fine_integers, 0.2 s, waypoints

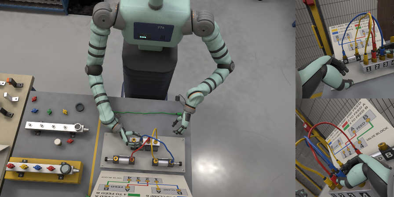R 545 -22 932, 0 100 -7, 100 0 -5, 14, tips 14 24 104, 19 51 106, 4 51 105. L 473 152 928, 25 -54 -81, -97 -20 -17, 21, tips 12 -22 105, 18 -56 105, 3 -57 105. Base. Camera 859 -43 2120, -42 4 -91, -5 100 6
54538,-2190,93199,-12825,-12240,-11413,1411,1379,2430,10446,1901,5059,10612,408,5142,10542,47258,15211,92849,20955,-18033,8217,2145,1247,-2239,10455,1780,-5619,10506,322,-5668,10537,0,0,0

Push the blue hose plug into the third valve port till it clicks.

54461,-2282,94177,-13482,-13030,-10877,1815,1429,2122,10448,1898,5307,10612,408,5442,10544,47229,15215,92869,20956,-18035,8222,2187,1232,-2159,10438,1783,-5624,10504,321,-5727,10532,-10,-8,0
